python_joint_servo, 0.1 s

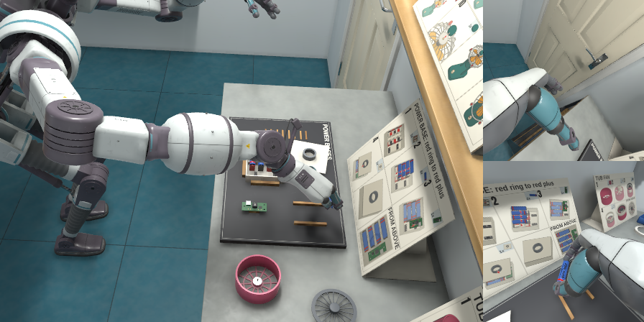R joints -14 114 34 88 65 -38 106, 876 -612 99, 45 30 -84, 54 -84 -1, 38, tips 21 17 153, 21 97 155, 8 54 83. L joints 91 32 -34 123 34 -98 132, 796 82 250, 55 -70 -46, -59 -72 37, 119, tips 21 14 152, 30 -130 154, 6 -130 154. Torso joints 281. Base. Camera 521 -1450 1131, 10 69 -72, 99 -10 4
right.servo_j([-0.241, 1.981, 0.588, 1.543, 1.135, -0.661, 1.846])
right.gripper.move(0.038)
right.move_thumb(0.021, 0.017, 0.153)
right.move_index(0.021, 0.097, 0.155)
right.move_middle(0.008, 0.054, 0.083)
left.servo_j([1.597, 0.564, -0.589, 2.140, 0.586, -1.712, 2.297])
left.gripper.move(0.119)
left.move_thumb(0.021, 0.014, 0.152)
left.move_index(0.030, -0.130, 0.154)
left.move_middle(0.006, -0.130, 0.154)
torso.move(0.281)
base.move(0.000, 0.000, 0.000)

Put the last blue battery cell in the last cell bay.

right.servo_j([-0.205, 2.096, 0.576, 1.675, 1.085, -1.007, 2.127])
right.gripper.move(0.023)
right.move_thumb(0.022, 0.033, 0.151)
right.move_index(0.023, 0.082, 0.153)
right.move_middle(0.008, 0.054, 0.080)
left.servo_j([1.597, 0.564, -0.590, 2.139, 0.585, -1.712, 2.297])
